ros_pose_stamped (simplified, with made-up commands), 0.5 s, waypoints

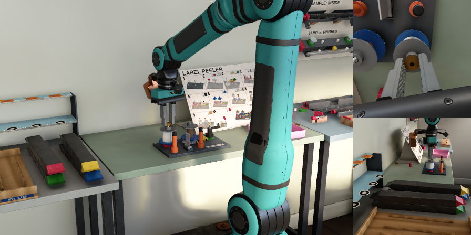R 481 192 99, -1 0 -100, -50 87 0, 21. Camera -1041 405 568, 95 -15 -28, -16 -99 -1
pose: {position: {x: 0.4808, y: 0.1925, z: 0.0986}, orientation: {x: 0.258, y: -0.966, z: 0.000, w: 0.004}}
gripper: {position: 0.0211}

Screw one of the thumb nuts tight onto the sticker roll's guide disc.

pose: {position: {x: 0.4815, y: 0.1928, z: 0.0975}, orientation: {x: -0.111, y: -0.994, z: 0.001, w: 0.000}}
gripper: {position: 0.0133}
